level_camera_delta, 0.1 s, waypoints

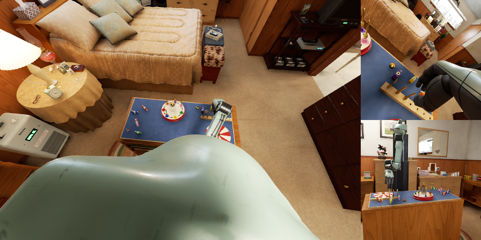R 275 798 518, 12 99 3, 12 -4 99, 22, tips 19 36 148, 31 77 150, 8 77 150, -13 48 80. Base. Head 21 62. Camera 1696, 0 88 48, 100 0 0

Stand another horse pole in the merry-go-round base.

R500520500500499500501t500500500i500499500m500500500r500500500 B501500500 E495500
